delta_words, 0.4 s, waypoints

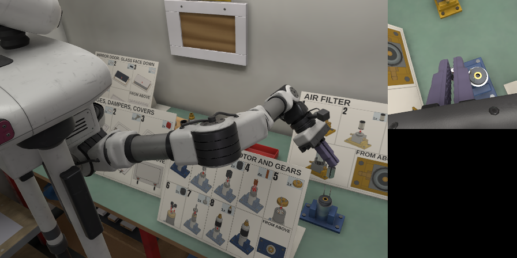R 343 619 729, 54 69 -47, -65 -1 -76, 6. Base. Camera 1638, -5 55 84, 100 9 0

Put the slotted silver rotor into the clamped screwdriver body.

R left 13 down 5 near 23 tipright 1 close 6 B500500500
